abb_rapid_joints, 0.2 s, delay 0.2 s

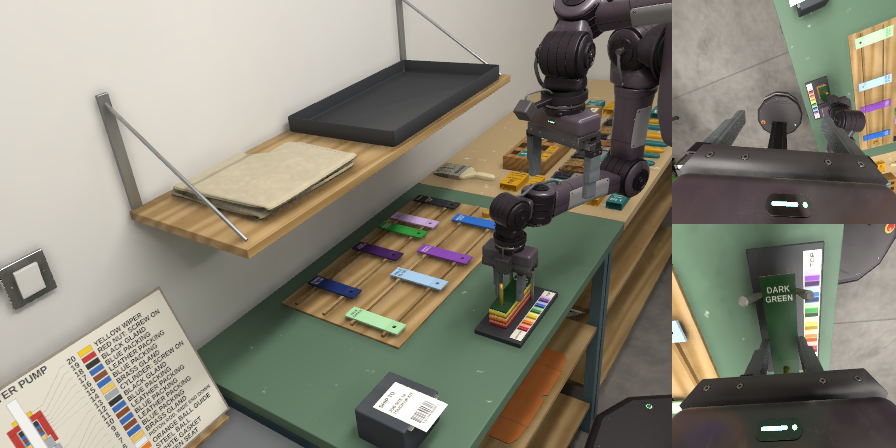R joints -2 1 -4 101 3 -99 156, 442 -209 71, 0 0 -100, -42 91 0, 39. L joints 131 2 -116 75 -78 45 159, 512 -5 445, 0 0 -100, 0 -100 0, 110. Torso joints 866. Base. Camera 1227 689 909, -35 -81 -47, -88 45 -13
T_ROB_R: MoveAbsJ [-1.9,0.7,-3.7,100.8,3.0,-98.7,155.8], vmax, fine, tool0;
T_ROB_R: g_MoveTo 38.8;
T_ROB_L: MoveAbsJ [130.7,1.6,-116.4,75.2,-78.2,45.3,158.5], vmax, fine, tool0;
T_ROB_L: g_MoveTo 110.0;
Set_torso [866.0];
Set_base [0.0,0.0,0.0];

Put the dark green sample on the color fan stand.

T_ROB_R: MoveAbsJ [-1.9,0.7,-3.6,100.8,3.0,-98.8,155.7], vmax, fine, tool0;
T_ROB_R: g_MoveTo 53.8;
